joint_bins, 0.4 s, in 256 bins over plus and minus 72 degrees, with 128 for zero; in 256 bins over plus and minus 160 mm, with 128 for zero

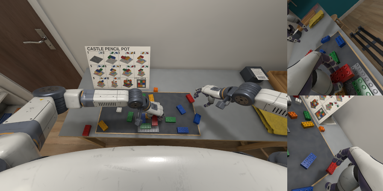R joints 48 87 -78 120 62 -29 15, 425 -338 142, 0 0 -100, 87 49 0, 54, tips 15 12 124, 23 82 125, 6 81 125, -10 40 66, -21 39 60. L joints 57 24 -95 107 60 -45 -8, 352 -72 75, 0 0 -100, 4 100 0, 26, tips 15 -26 124, 24 -67 125, 6 -67 125, -10 -41 57, -22 -41 51. Torso joints 759. Base. Head -1 58. Camera 118 -1 696, 53 -1 -85, -2 -100 0

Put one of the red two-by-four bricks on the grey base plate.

128 128 128 128 127 128 129 143 128 128 128 128 128 128 128 128 128 128 128 128 128 128 128 126 129 127 128 125 129 129 31 128 128 128 127 129 128 128 128 128 128 127 127 128 128 128 128 128 128 128 128 128
